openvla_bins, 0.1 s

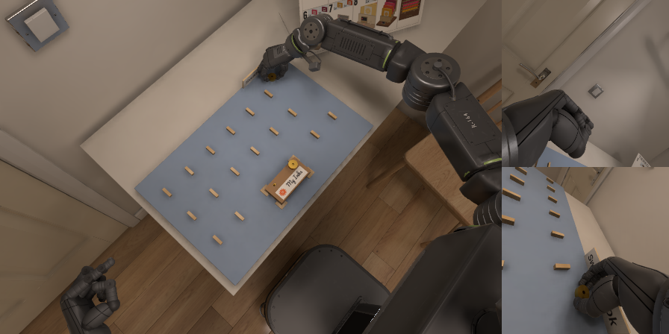R 64 -265 987, -3 33 94, -100 5 -5, 18, tips 13 25 104, 20 55 105, 5 56 104, -8 34 54, -18 33 49. L -211 147 502, 47 -83 30, 88 45 -14, 0, tips 18 -37 67, 15 -40 105, 5 -37 63, -8 -34 56, -19 -32 50. Camera 868, 3 -33 -94

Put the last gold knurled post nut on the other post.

128 128 127 128 128 128 7 128 128 128 128 127 127 129 127 128 128 128 128 128 128 127 128 128 128 128 128 128 0 128 128 128 128 128 128 128 128 128 128 128 128 128 128 128
